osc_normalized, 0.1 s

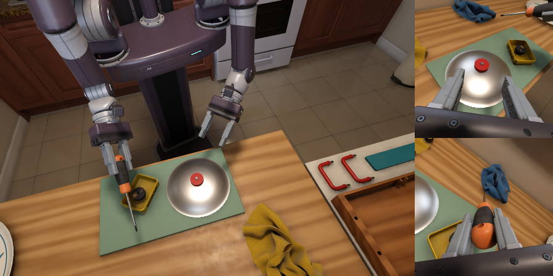R 402 -286 187, 86 -15 -49, 22 -77 60, 32. L 414 -17 150, 44 -74 -51, -86 -51 0, 60. Base. Camera 768 -190 693, -54 24 -81, 47 88 -5

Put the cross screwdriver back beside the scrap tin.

[-0.054, -0.090, -0.081, 0.228, -0.133, -0.126, 1.00, 0.000, 0.000, 0.000, 0.000, 0.000, 0.000, -0.28, 0.000, 0.000, 0.000]
